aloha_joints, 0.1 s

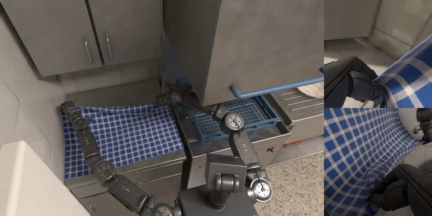R joints 110 4 -91 54 100 -62 -51, 658 60 210, 57 -19 -80, 3 98 -21, 0, tips 12 36 104, 18 43 106, 4 43 106, -11 38 102, -23 39 92. L joints 97 47 -95 35 -2 -14 78, 764 590 234, 68 52 -52, -58 -4 -81, 0, tips 14 -38 104, 18 -43 106, 4 -36 104, -11 -38 102, -23 -40 92. Torso joints 562. Camera -178 266 1188, 63 -15 -76, -25 -97 -1
[1.688, 0.814, -1.664, 0.603, -0.030, -0.242, 1.357, 0.00, 0.014, -0.038, 0.104, 0.018, -0.043, 0.106, 0.004, -0.036, 0.104, -0.011, -0.038, 0.102, -0.023, -0.040, 0.092, 1.918, 0.077, -1.594, 0.945, 1.737, -1.077, -0.895, 0.00, 0.012, 0.036, 0.104, 0.018, 0.043, 0.106, 0.004, 0.043, 0.106, -0.011, 0.038, 0.102, -0.023, 0.039, 0.092, 0.562]

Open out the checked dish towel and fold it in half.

[1.722, 0.949, -1.692, 0.839, 0.011, -0.341, 1.314, 0.00, 0.020, -0.077, 0.076, 0.015, -0.017, 0.092, 0.005, -0.026, 0.098, -0.011, -0.038, 0.102, -0.023, -0.040, 0.092, 1.923, 0.100, -1.581, 0.980, 1.757, -1.100, -0.861, 0.00, 0.019, 0.074, 0.077, 0.015, 0.019, 0.092, 0.004, 0.030, 0.098, -0.011, 0.039, 0.102, -0.023, 0.040, 0.092, 0.562]
